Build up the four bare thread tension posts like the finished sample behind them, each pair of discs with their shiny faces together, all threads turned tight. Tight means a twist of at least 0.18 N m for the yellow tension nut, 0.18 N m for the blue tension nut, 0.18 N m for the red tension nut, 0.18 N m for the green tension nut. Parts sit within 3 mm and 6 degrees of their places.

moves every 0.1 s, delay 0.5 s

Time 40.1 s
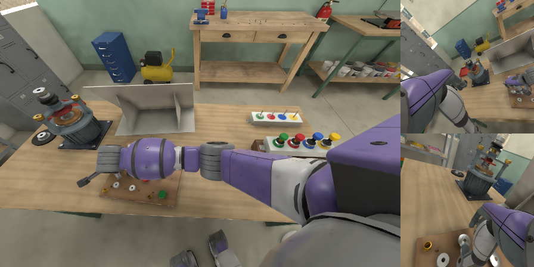C553 R409630302488599489433500574026t516518607i516575607m506544574r490540566e508582289 L382533252500600500540500408096t515512623i521394624m504394625r488393622e397504158 E476553

hold
hold
hold
Rt500505500i500495501
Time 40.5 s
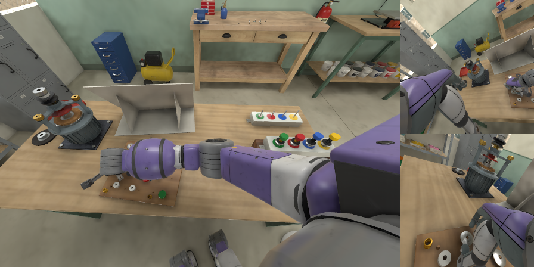C553 R409634302488599489433500574026t516518607i516575607m506544574r490540566e508580291 L382533252500600500540500408096t515512623i521394624m504394625r488393622e397504158 E476553

hold
Ri500495500
Ri501495500
Ri501495500
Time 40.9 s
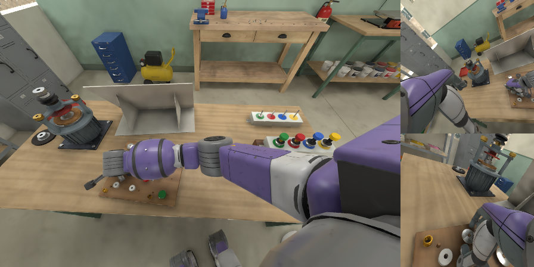C553 R409637303488599489433500574026t516518607i516575607m506544574r490540566e507579292 L382533252500600500540500408096t515512623i521394624m504394625r488393622e397504158 E476553

Rt501502500i501495500
Rt501503500i500500499
Rt501504500
Rt500500499i500498499
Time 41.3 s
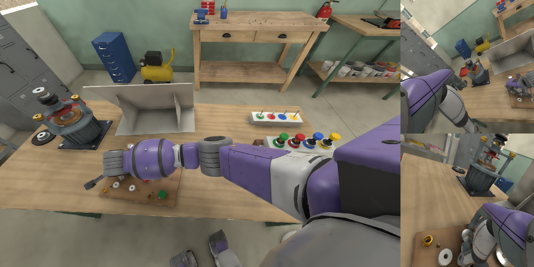C553 R409636303488599489433500574019t516523607i517570608m506544574r490540566e507579292 L382533252500600500540500408096t515512623i521394624m504394625r488393622e397504158 E476553

Rt500501499i501495499m500500499r500500499
Rt500502499i501494499m500500497r500500497
hold
R500499499m500500497r500500497
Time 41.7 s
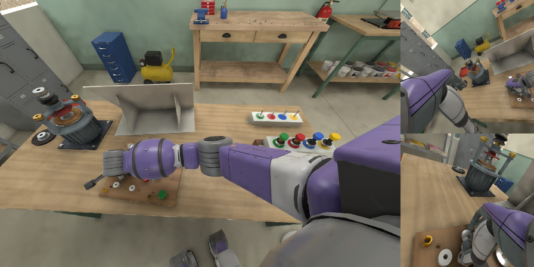C553 R409636303488599489433500574015t517525607i517567608m506544574r490540566e507579292 L382533252500600500540500408096t515512623i521394624m504394625r488393622e397504158 E476553

R500497499m500500497r500500497e500496504
R500494500m500500497e500493507
R500491500m500500497r500500497e500492508
R500490500i500496498m500500497r500501498e500492508
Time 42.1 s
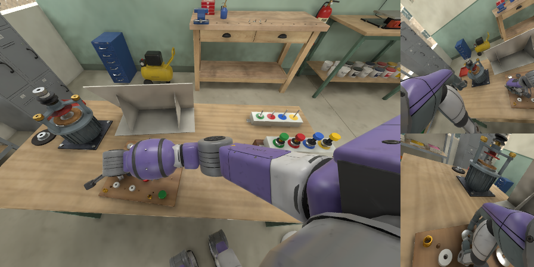C553 R409636303488599489433500574015t517525607i518566608m506544572r490540564e507579292 L382533252500600500540500408096t515512623i521394624m504394625r488393622e397504158 E476553

R500490499t499501499i500497499e500492508
R500490500r500501500e500492508
R500492500m500500501e499492507
R500495501r500500501e499494505
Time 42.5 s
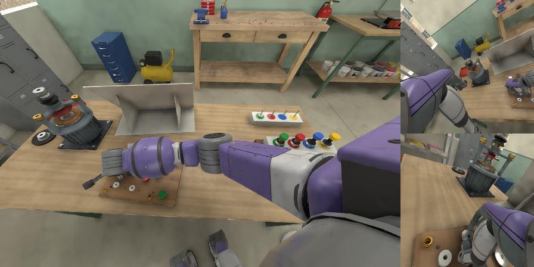C553 R409635303488599489433500574015t517526607i518567608m506544568r490540561e507578293 L382533252500600500540500408096t515512623i521394624m504394625r488393622e397504158 E476553

hold
hold
hold
R503494501
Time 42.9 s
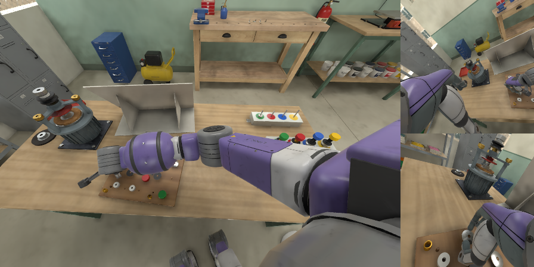C553 R409631302488599489433500574015t517526607i517567608m506544566r490541559e507574296 L382533252500600500540500408096t515512623i521394624m504394625r488393622e397504158 E476553

R507488503
R518482509
R530478514500501500500
R539477519500503500500e538492523
R544478520499504500500e540491522
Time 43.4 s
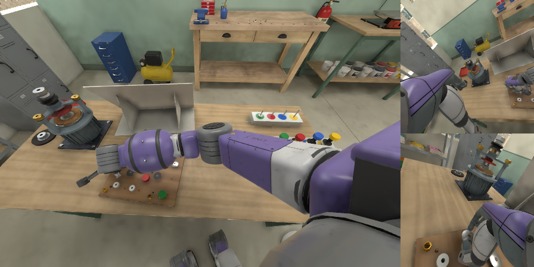C553 R409630303488599489433500574015t517526607i517567608m506544567r490541560e507573298 L382533252500600500540500408096t515512623i521394624m504394625r488393622e397504158 E476553

R545478521499507499500m500500501e541491518
R545478521499509499500i501496498e540492514
R546477522500510500500t500502499m500500499r500500499e540491512
R547478522500510500500i501495498r500501499e541490509
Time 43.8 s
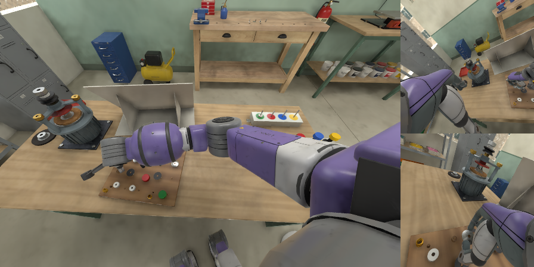C553 R417623306487599489434500575015t517526607i517567608m506544567r490541560e515572303 L382533252500600500540500408096t515512623i521394624m504394625r488393622e397504158 E476553

R547479521500511499500m500500498r500501498e540489507
R546481521500511499500t500503498m500501498e539488505
R547483522499511499500e541488502
R547485522499511500500e541487499
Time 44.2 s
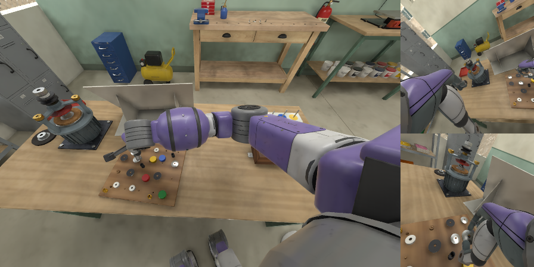C553 R436613314486599490441500581015t517526607i517567608m506544568r490541560e532568311 L382533252500600500540500408096t515512623i521394624m504394625r488393622e397504158 E476553

R549488523500511500500e542486497
R549490523500510499500t499502498i500496498
R549492523500510499500t499501499i500497499m500499501r500500501
R548495522500511500500m500499502
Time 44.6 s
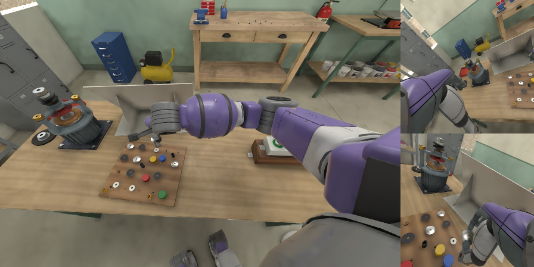C553 R456604324485599493454500589015t517526607i518566608m506544566r490542558e550564314 L382533252500600500540500408096t515512623i521394624m504394625r488393622e397504158 E476553

R550499523500511500500r500499502
R550501523500511499500m500500502e536482485
R550504523500511499500
R550506523500511500500
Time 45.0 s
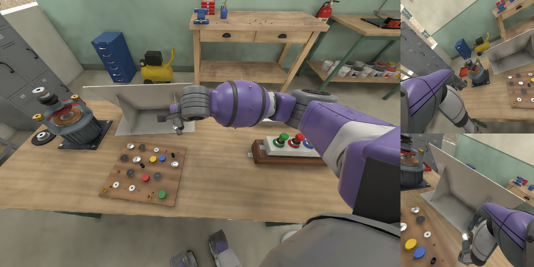C553 R477598333484599495469500595015t517526607i517567608m506545565r490542558e568558312 L382533252500600500540500408096t515512623i521394624m504394625r488393622e397504158 E476553

R550510523500511500500
R549511523500511500500
R548513522500510499500
R548514522500510499500
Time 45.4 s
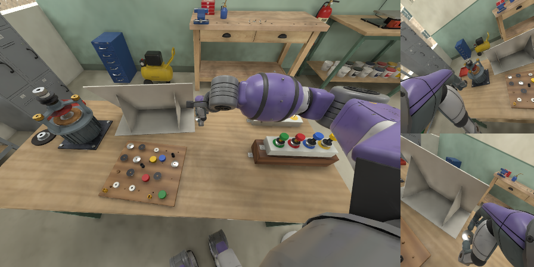C553 R498597342484599497484500599015t517526607i517567608m506544567r490541560e585552306 L382533252500600500540500408096t515512623i521394624m504394625r488393622e397504158 E476553

R547514521500511500500
R548514522501511500500
R548513522501511500500
R548512521500510500500
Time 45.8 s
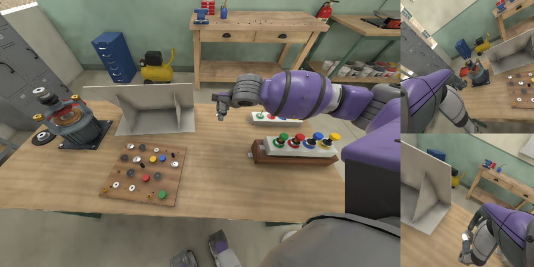C553 R519601352483599500501501600015t517526607i517567608m506544568r490541560e597546298 L382533252500600500540500408096t515512623i521394624m504394625r488393622e397504158 E476553

R550512521500509500500
R550511520500507499500
R549508519500504499500
R546506518501502500500
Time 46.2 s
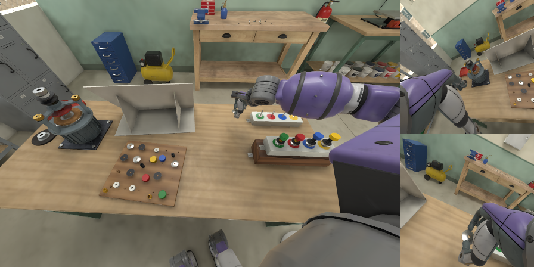C553 R540607362484599502516500599015t517526607i517567608m506544568r490541560e603541292 L382533252500600500540500408096t515512623i521394624m504394625r488393622e397504158 E476553

R537507514501501500500
R526510509t500501499i501496499
R514513504t500502499m500500499
R505513502t500501499i501497499e497503504
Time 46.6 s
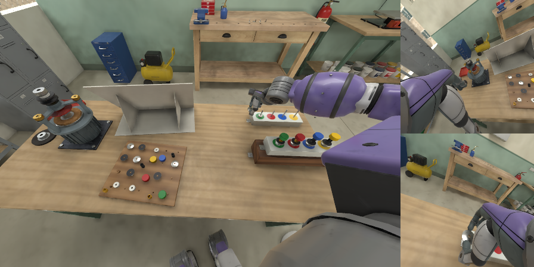C553 R561612370484599504529501596015t517526607i517567608m506544568r490541560e606539289 L382533252500600500540500408096t515512623i521394624m504394625r488393622e397504158 E476553

R501509501
Rm500500501
hold
hold
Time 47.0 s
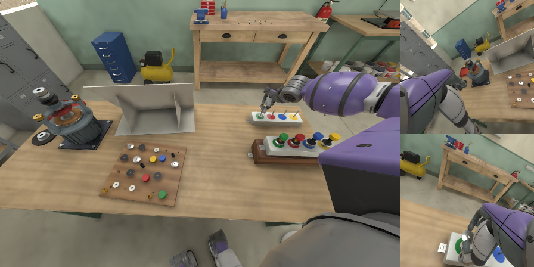C553 R577616376484599505531500595015t517526607i517567608m506544568r490541560e607538288 L382533252500600500540500408096t515512623i521394624m504394625r488393622e397504158 E476553

hold
R500502500
R500503500
R500503499
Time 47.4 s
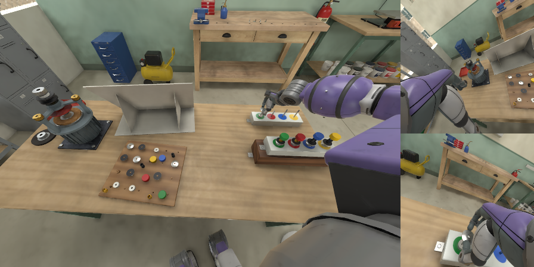C553 R579619377485599505531500595015t517526607i518567608m506544567r490541560e606539289 L382533252500600500540500408096t515512623i521394624m504394625r488393622e397504158 E476553

R500503499
R500503500
R500503500
R500503500
R500505500
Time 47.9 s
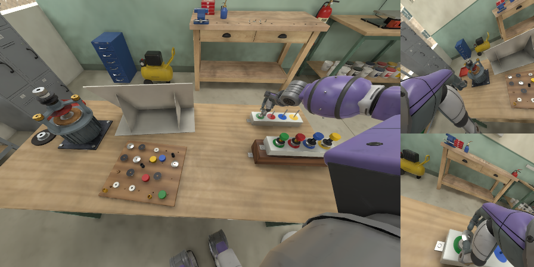C553 R578620377485599505531500595015t517526607i518567608m506544568r490541560e606539289 L382533252500600500540500408096t515512623i521394624m504394625r488393622e397504158 E476553

R500506500
R500505500
R500505500
R500505500
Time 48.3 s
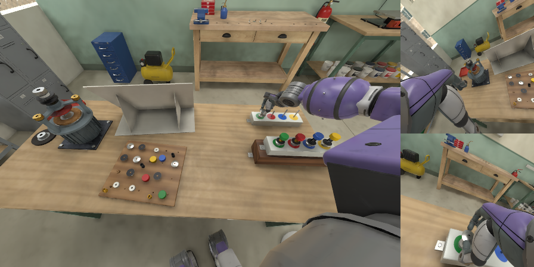C553 R578621377485599505531500595015t517526606i518567608m506544568r490541560e606539289 L382533252500600500540500408096t515512623i521394624m504394625r488393622e397504158 E476553

R500506500
R500506500
R500506500
R500505499
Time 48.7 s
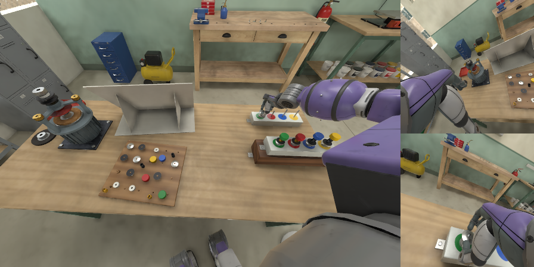C553 R579623376485599505531500595015t517526606i518567608m506544568r490541560e605540289 L382533252500600500540500408096t515512623i521394624m504394625r488393622e397504158 E476553

R500505499
R499505500
R499505500
R500503500
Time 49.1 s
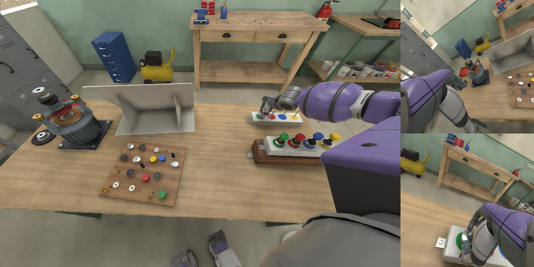C553 R578626377485599505531500595015t517526606i518567608m506544568r490541560e604542290 L382533252500600500540500408096t515512623i521394624m504394625r488393622e397504158 E476553

R500502500
Rt501501499i500496498
Rt501500500
hold
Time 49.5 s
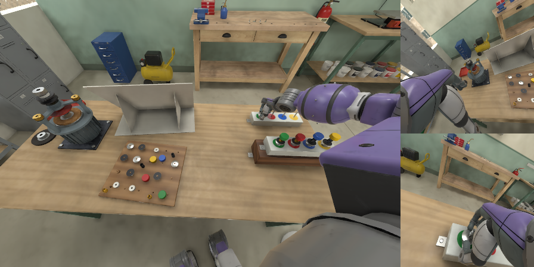C553 R578628376485599505531500595015t517526606i518567608m506544568r490541560e604543290 L382533252500600500540500408096t515512623i521394624m504394625r488393622e397504158 E476553

hold
Ri500498500
Ri500500501
Rt500499500i500501500
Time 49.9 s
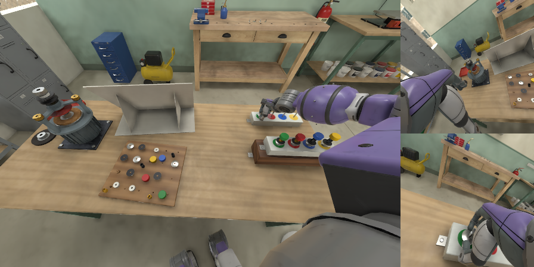C553 R578629376485599505531500595015t517526606i517567608m506544568r490541560e604544290 L382533252500600500540500408096t515512623i521394624m504394625r488393622e397504158 E476553

Rt500498500i500502500
Rt500497500i500503499
Rt499495500i499506500m500500502r500500502
Ri499506499m500500504r500499504
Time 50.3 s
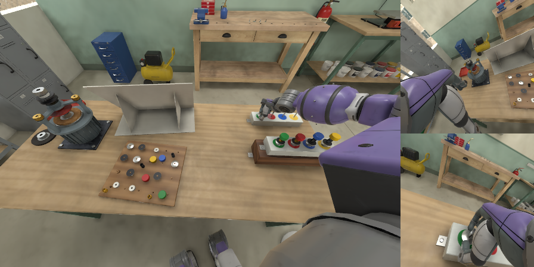C553 R578629377485599505531500595015t518526606i517567608m506544568r490541560e604544290 L382533252500600500540500408096t515512623i521394624m504394625r488393622e397504158 E476553

Rm500500504r500499504
Rm500500504r500499504
hold
R500497500
